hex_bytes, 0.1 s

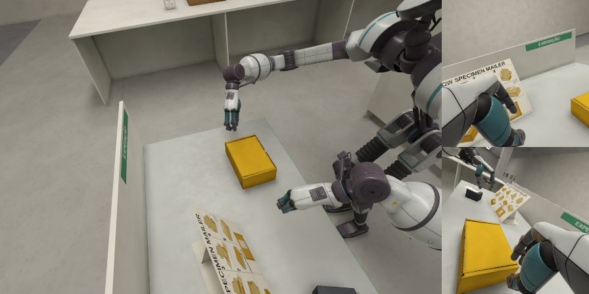R 5 758 896, 4 97 -24, -34 -22 -92, 29, tips 21 33 153, 30 82 154, 5 83 154. L 171 710 416, -26 93 26, 95 19 26, 22, tips 21 -28 153, 23 -87 155, 9 -54 92. Base. Camera 904, -6 71 70, 100 8 0

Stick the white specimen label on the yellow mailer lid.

7F584780F8737E1720C198008008008008008008008008007448497C7863800822D8C7F77E57FC8038197FC800800800800800800
